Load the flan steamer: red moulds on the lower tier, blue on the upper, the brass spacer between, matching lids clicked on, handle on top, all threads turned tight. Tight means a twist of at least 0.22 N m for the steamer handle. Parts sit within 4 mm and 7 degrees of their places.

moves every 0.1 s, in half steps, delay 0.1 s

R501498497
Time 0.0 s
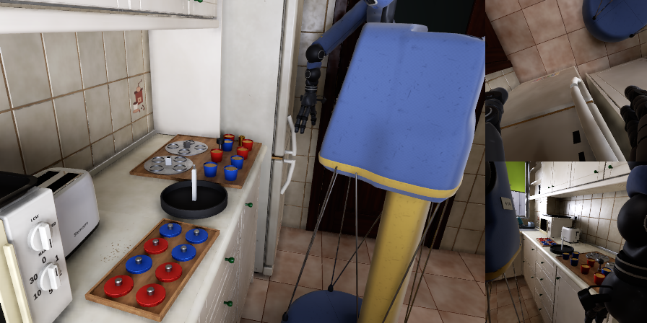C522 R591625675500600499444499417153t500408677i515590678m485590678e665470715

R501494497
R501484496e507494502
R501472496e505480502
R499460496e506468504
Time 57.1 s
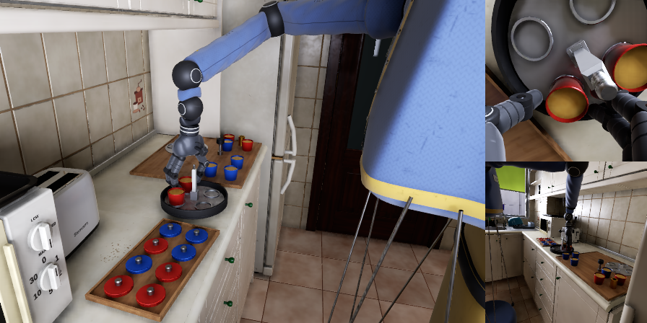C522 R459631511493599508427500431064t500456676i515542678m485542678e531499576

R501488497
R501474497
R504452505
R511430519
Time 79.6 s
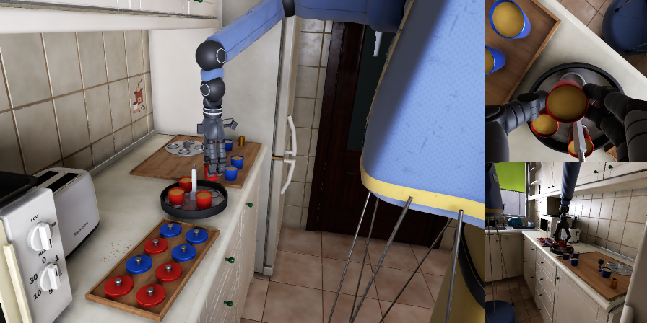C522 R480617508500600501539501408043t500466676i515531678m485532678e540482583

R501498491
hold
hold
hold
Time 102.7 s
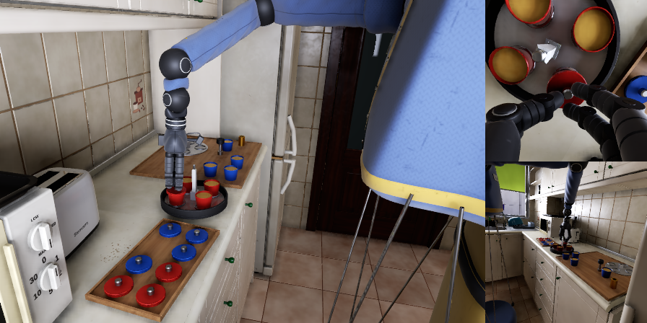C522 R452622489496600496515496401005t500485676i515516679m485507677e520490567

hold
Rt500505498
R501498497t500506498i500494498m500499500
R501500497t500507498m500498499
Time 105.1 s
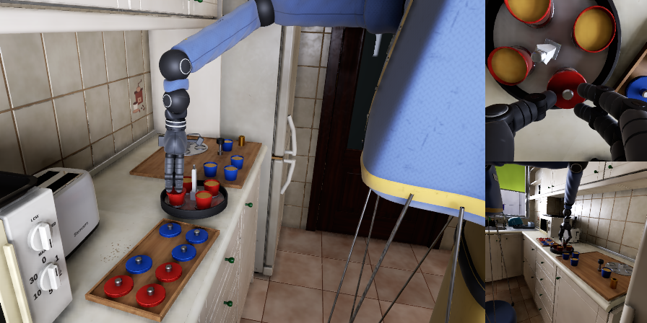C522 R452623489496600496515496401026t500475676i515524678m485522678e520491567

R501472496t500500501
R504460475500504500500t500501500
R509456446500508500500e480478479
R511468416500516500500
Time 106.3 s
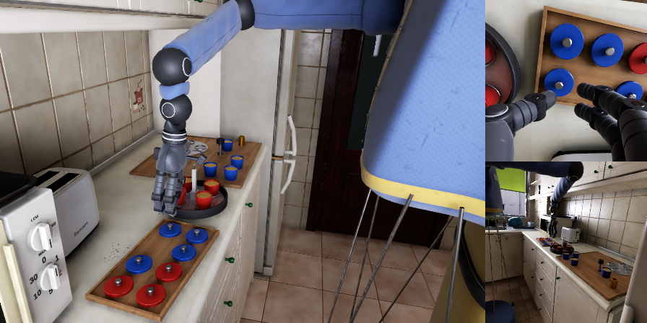C522 R458619442492600498479496402026t500475676i515524678m485523678e496497536

R515514387499524503500e455530410
R514512389499524503500e455504401
R515514397501522502500e456488399
R509508416501518502500e468494414
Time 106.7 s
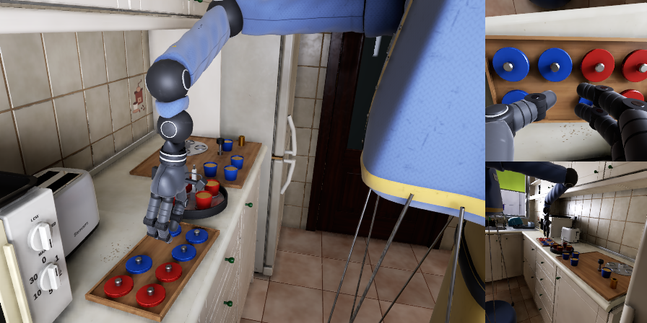C522 R461623419490600500462496408026t500475676i515524678m485523678e486498515

R509506442500512500500e483508451
R504502469498506501500
R504502488
hold
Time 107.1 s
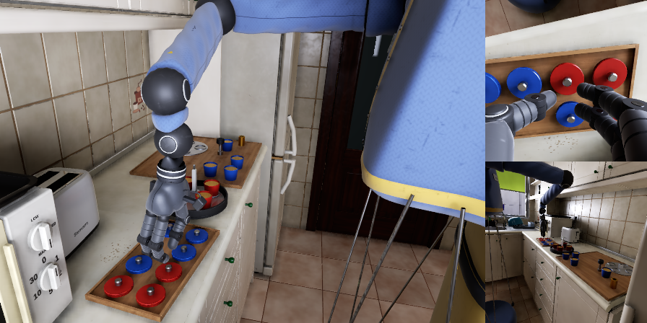C522 R462624409490599500455496411026t500475676i515524678m485523678e484499507

hold
R501500497
R501510497
R502522499
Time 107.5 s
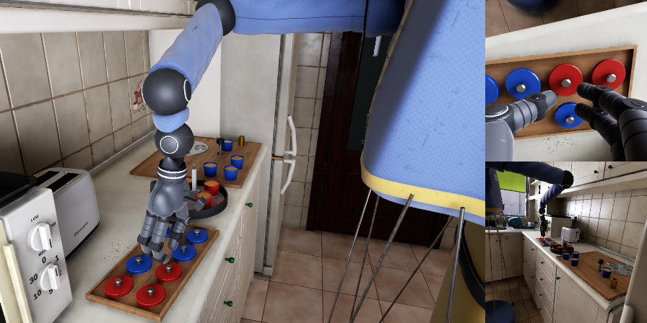C522 R462625409490599500455495411026t500475676i515524678m485523678e484500508

R502534499
R500538500
R502534499
R501522497
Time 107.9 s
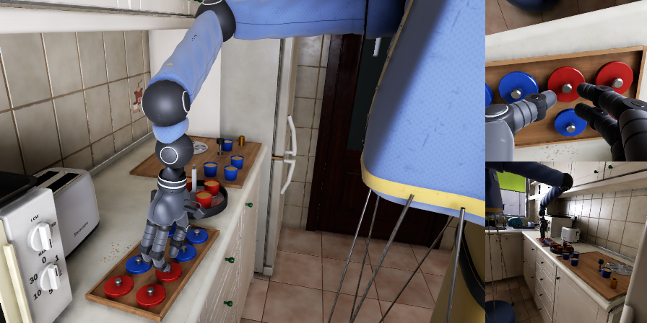C522 R462632409490600500455496411026t500475676i515524678m485523678e484505507

R501508497501500502500
R501502497
hold
hold
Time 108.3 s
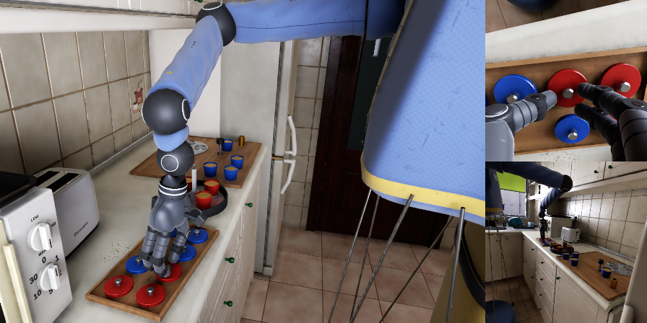C522 R462634409489599501455496411025t500476676i515524678m485523678e484506507

Rt500504500i500496500m500496500
hold
Ri500496500m500496500
Rt500504500i500496500m500495500
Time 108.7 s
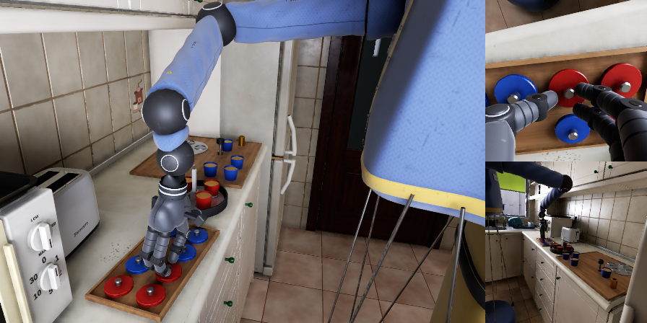C522 R462634410490599501455496411020t500478676i515520678m485519678e484506507

Rt500504500i500501500
Ri500501500m500496500
Rt500505500i500501500m500495500
hold
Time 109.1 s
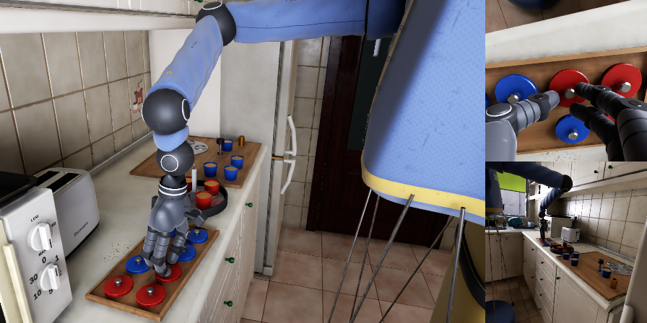C522 R462634410490599501455496411016t500480677i515521678m485515678e484506506

Rt500505500
Rt500501500i500499500m500499500
Rt500504499i500495499m500496499
Rt500509496i500491497m500492497
Rt500513494i500488496m500490496
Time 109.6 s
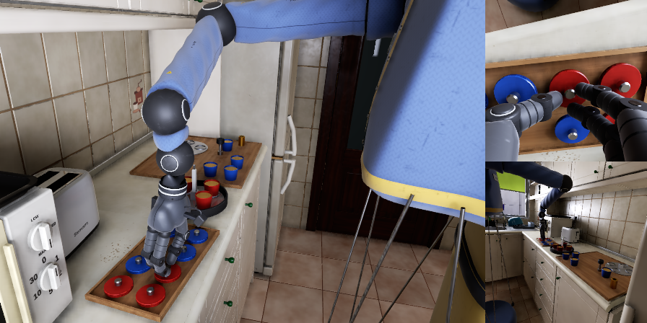C522 R462634409490599501455496411009t500485676i515520678m485511678e484506507

Rt500508496i500492497m500494497
Rt500507497i500492498
Rt500507497i500491497m500499499
Rt500508497i500490497m500498500
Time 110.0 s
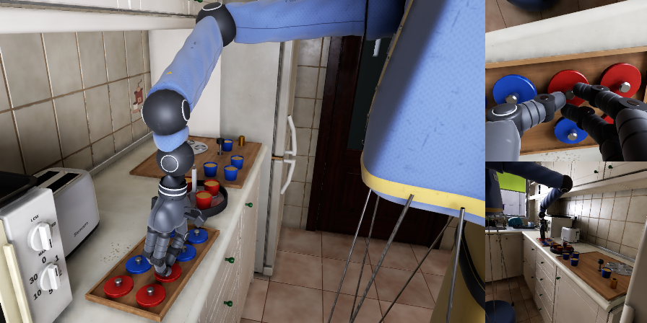C522 R462634409489599500455495411000t500488674i515518677m485504674e484506507

hold
hold
R501484497m500498499
R501466502t500509497i500489497e499476504
R498448524500502500500e506460528
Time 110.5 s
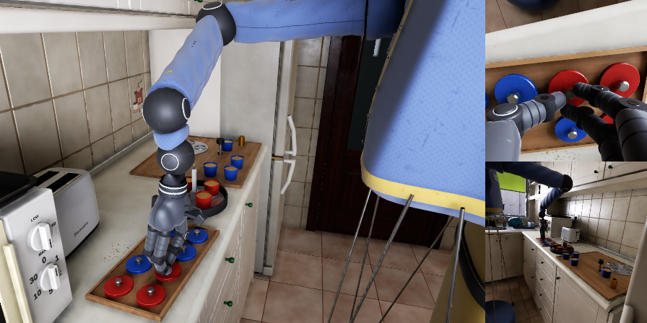C522 R462630410489599500455495411000t500489675i515518678m485503675e484504507

R495442551500504500500e514452552
R494450579500506500500
R490460597500508500500t500509496i500487496m500497499
R490472605500508500500
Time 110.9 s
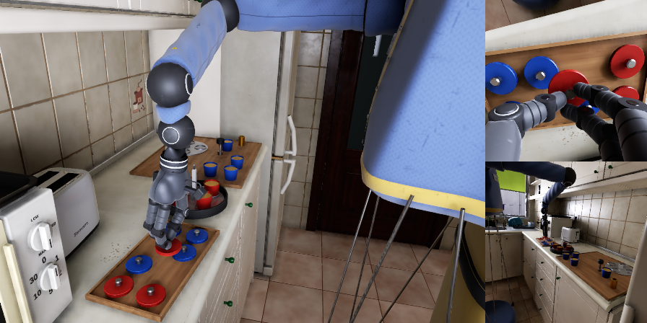C522 R460621427489599500451495413000t500489675i515518678m485503675e489495522

R488476604502508499500e541478587
R490478603502508499500e543474585
R489478601501508497500e546478583
R490476603500508500500e553478583
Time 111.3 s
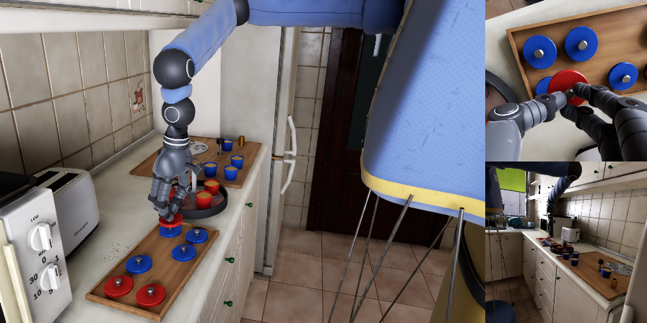C522 R458616449490599501446495416000t500489675i515518678m485502675e498490540

R490478603500508500500e553480577
R490478603502506499500t500508497i500488496m500498500e557478577
R489476606502508499500e557480571
R490480603502508499500t500507497e557486567
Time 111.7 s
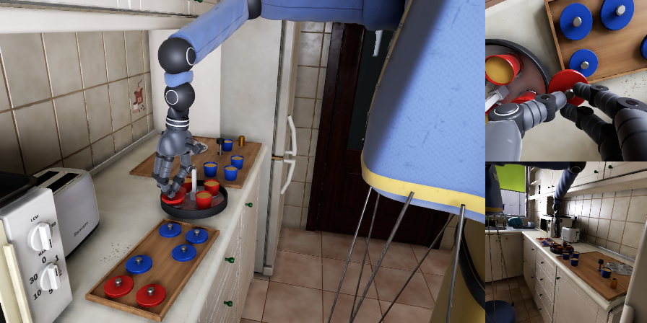C522 R455612472490599502442495419000t500489675i515518678m485502675e510485556

R490476603502508499500t500507497i500490496m500499499e559482564
R490478603502508499500t500505498i500491497m500501500e560482562
R490482603502508499500t500504499i500492498e558486556
R490500593502508499500t500503499m500501501e548502545
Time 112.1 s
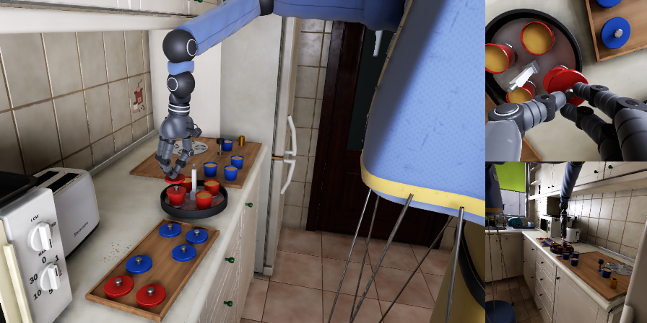C522 R453608494490599502437496422000t500488676i515518678m485503675e522482568

R491516577500508500500e538514535
R495528546501508502500t500503499i500494498m500502501
R499530515t500502499i500495498m500502501
R501518497t500501499m500503501
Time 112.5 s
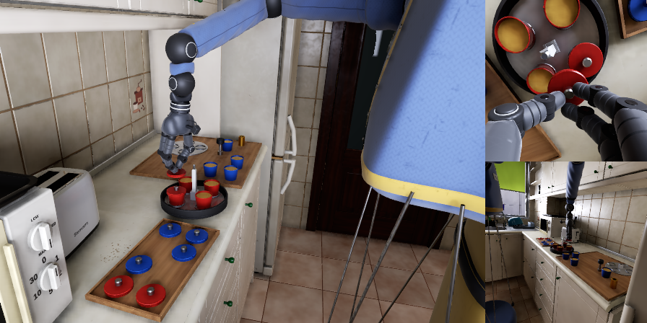C522 R452614502490599502434495425002t500487676i515518679m485505676e527485573

R501504496502500499500t500501500i500496499
Rt500501500i500497499m500502501
Rt500503499i500496499m500501500
R504496501
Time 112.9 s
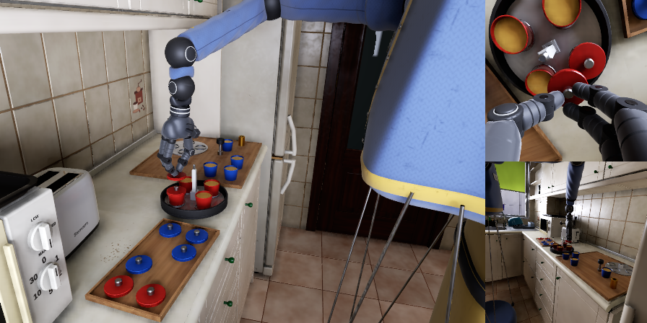C522 R452615502490599503434496425004t500486677i515517678m485507677e527485573

R511498513t500503499
R520500527t500502499
R529508541
R536516547t500503499e547506537
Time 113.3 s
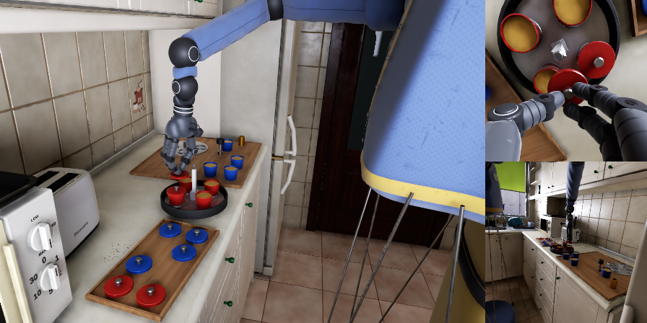C522 R455615508490599503434496425004t500486677i515517679m485507677e531486577

R527526533m500499500
R510530511t500504499i500495498
R501530497500500500500
R499520496t500503499
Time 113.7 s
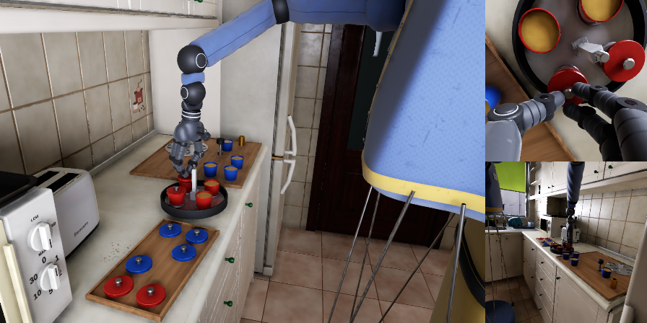C522 R458622512490599503434495425003t500487677i515517678m485506677e535489579

R501510497t500502499i500496498
Ri500496499m500501500
hold
Rt500503499i500494499m500499500
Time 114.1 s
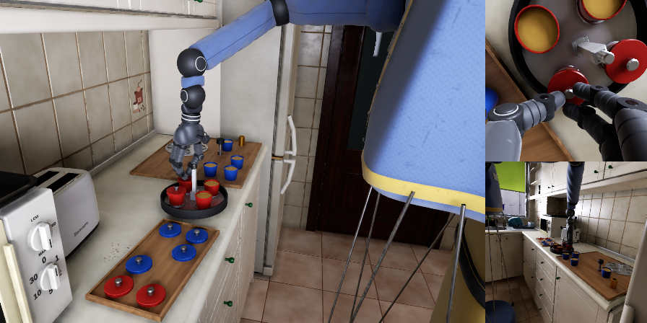C522 R458622513490599503434495425003t500487676i515518678m485507677e535490579

Rt500506498i500492498m500497499
R501508497m500496499
R501514497
R503520497t500505498i500493498m500499500
R503526497t500504498i500494498m500501500
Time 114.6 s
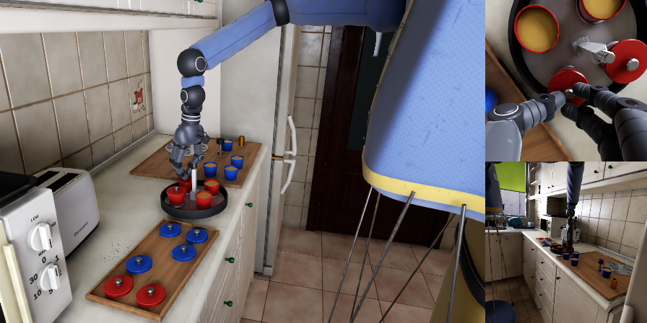C522 R458623512490599502434495425000t500488676i515518678m485504676e535490579

R501530497t500503499i500495499
R501532497t500505499i500493499
R501534497t500509497i500490498m500497498
Rt500512496i500488497m500494497
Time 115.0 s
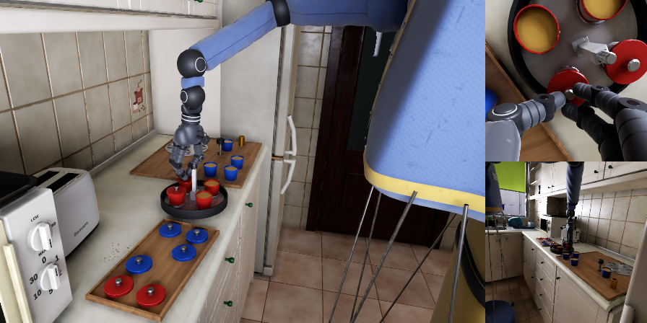C522 R458623513490600502434495425001t500488675i515518677m485504676e535491579

Ri500487497
R503530497
R503524497m500497499
R503514497
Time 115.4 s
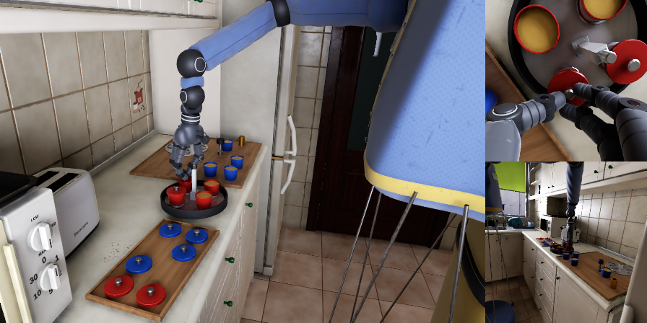C522 R458623513491600502434495425000t500488675i515518677m485501675e535491579

R503508497
R501502496
R501500496
hold
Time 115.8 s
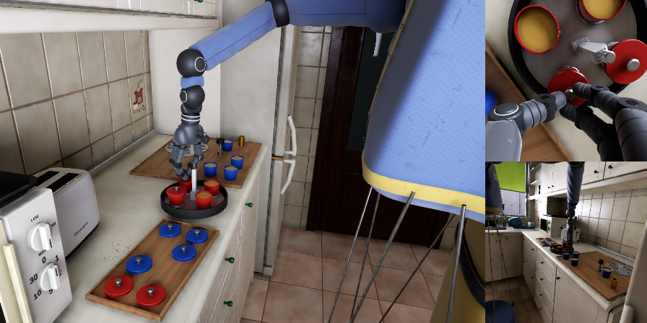C522 R458623513490600502434495425000t500489675i515518678m485502675e535491580

R503500497t500510496i500489497m500498499
Rt500508497i500490498m500499500
Rt500507497i500491497m500500501
Rt500505498i500492498m500501500
Rt500503499i500495499m500501500
Rt500501500i500498500m500500499
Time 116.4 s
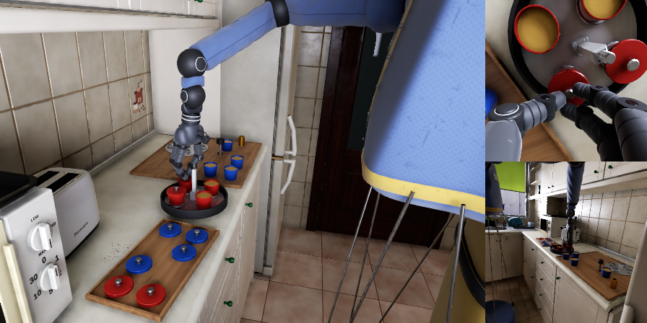C522 R458623513490599502434495425001t500487676i515519678m485503675e535491580

Rt500499500i500501500
Rt500498500i500502500m500501500
Rt500497500i500504500m500503500
Rt500495500i500505500m500505500
Rt500488500i500511500m500516501
Rt500486501i500512501m500516502
Rt500486501i500511501m500514502
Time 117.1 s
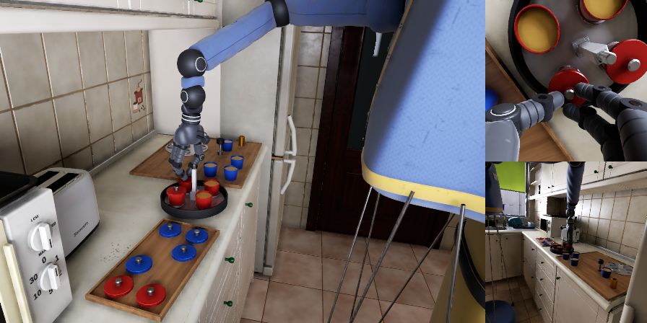C522 R458623513490599502434495425014t500482675i515524677m485512676e535491580

Rt500489502i500508501
Rt500494502i500500501m500504501
Rt500501501i500496500
R501496496t500505500
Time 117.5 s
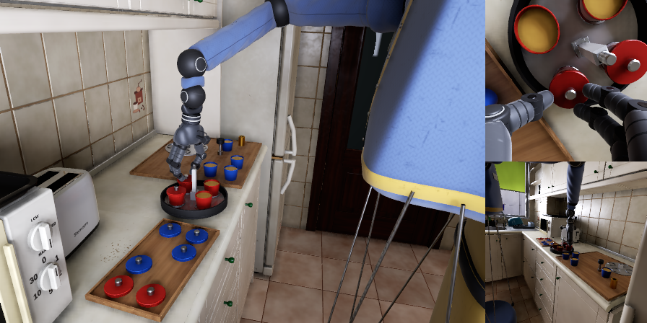C522 R458623513490599502434495425034t500470677i515530678m485522678e535491580

R501484496i500495500
R494468489i500495500
R475460464500494500500t500502500i500499500m500499500e471478478
R458466434499486498500t500507498i500496499m500495499e444482456
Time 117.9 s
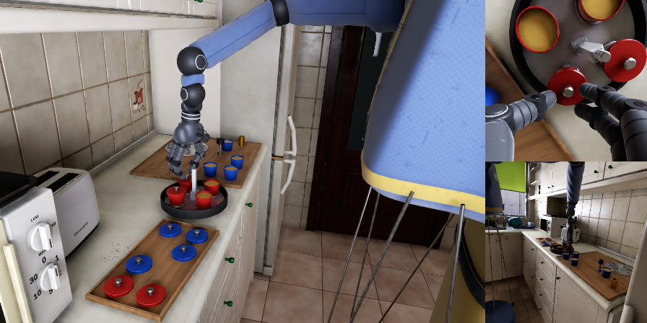C522 R457619511490599502434495425026t500475677i515525678m485523678e533488578

R453478408501482497500t500500501i500498500m500501500e426490441
R460490393501482497500t500499500m500501500e426502435
R473498387499482498500e430508434
R485508386499480496500t500498500e434514432
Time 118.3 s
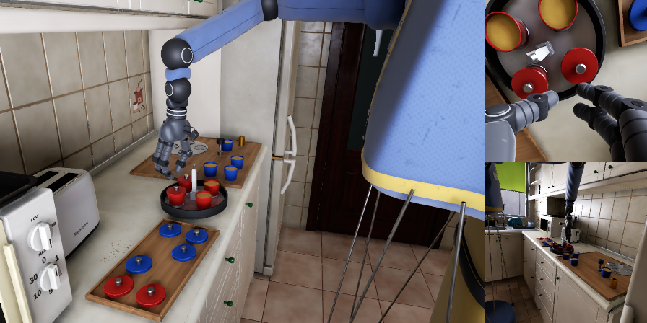C522 R448616492491600501444496417024t500477677i515523678m485522678e518487565

R485502386499480498500e434508428
R487508384499482498500
R489510383499482498500
R489508383499480498500
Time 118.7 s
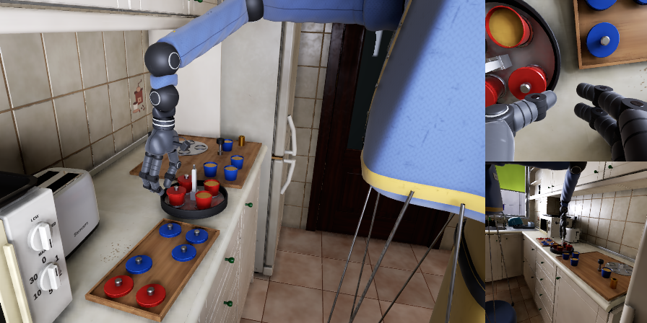C522 R445618466494600500458497409025t500476677i515523678m485523678e504489549

R489508383501480497500e439512411
R487508386501482497500
R487506384499482498500
R489506383499482498500e455516410
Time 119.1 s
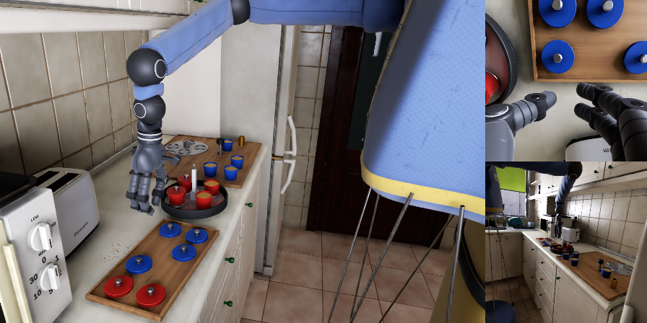C522 R443620445496600500469498405025t500476677i515523678m485523678e492492530

R489508385501482497500e455510401
R489508383501480497500e459510396
R489510383499480498500e465518400
R485502386500482500500e468510397
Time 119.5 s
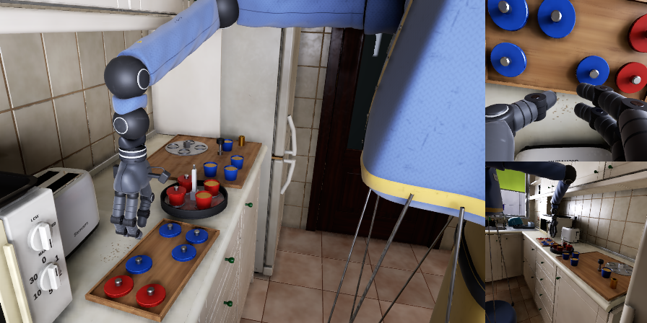C522 R439622418498600499484499401025t500476677i515523678m485523678e484493508

R492512393501484497500e476518400
R491504401502484499500e479512404
R492504424500488500500e485512427
R497506450500492500500e492512452
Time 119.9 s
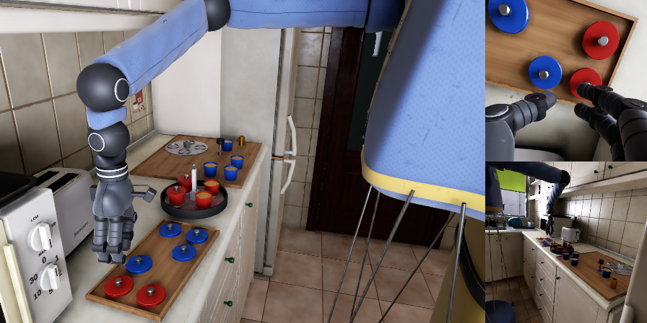C522 R438624400500600500494500400025t500476677i515523678m485523678e479496488

R497498480e497502480
hold
hold
hold
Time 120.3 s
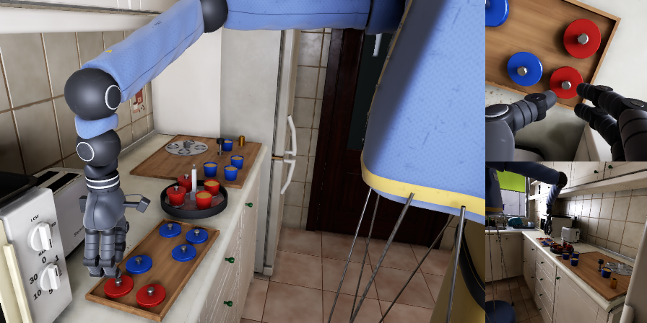C522 R437624395500600500497500400025t500476677i515523678m485523678e478496485

hold
hold
hold
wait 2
R501510502
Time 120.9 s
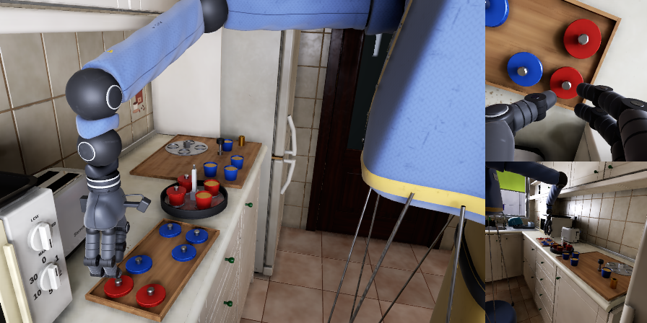C522 R437624395500600500497500400025t500476677i515523678m485523678e479496486

R501524502500498500500
R501536502
R502538499
R502532499
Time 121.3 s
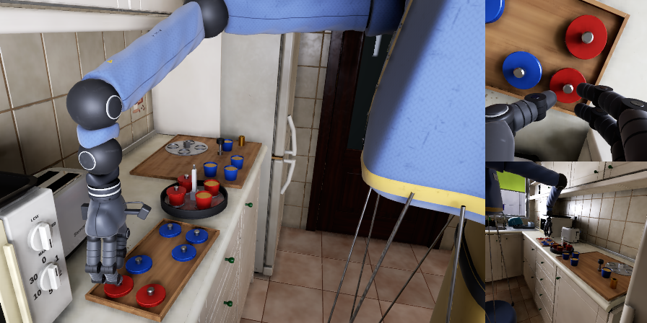C522 R437632396500600500497500400025t500476677i515523678m485523678e479500485

R502522499
R504510499
hold
hold
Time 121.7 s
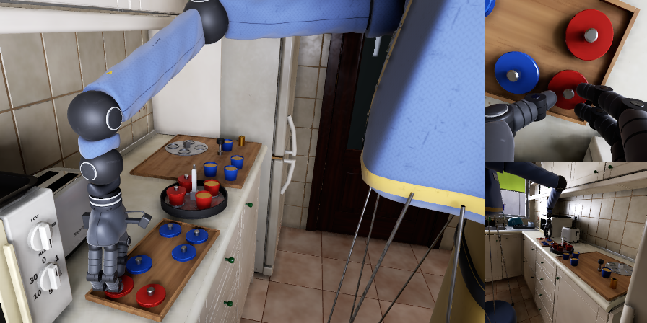C522 R437634396500600500497500400025t500476677i515523678m485523678e479502484

hold
Rt500505500i500495500m500496500
hold
Rm500496500
Rt500505500i500499500m500495500
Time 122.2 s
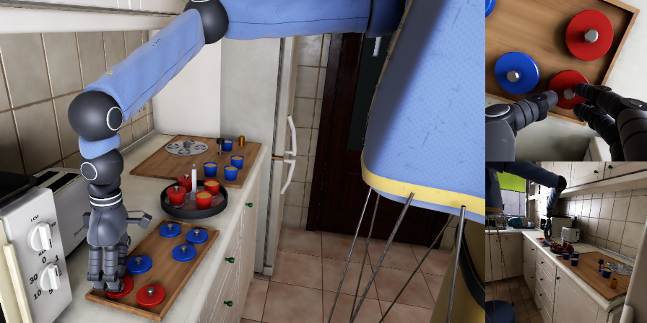C522 R437634396500600500497500400019t500479677i515520678m485520678e479502484

Rt500505500i500501500
Rt500505500m500496500
Rt500502500i500499500m500499500
Rt500504498i500495499m500497499
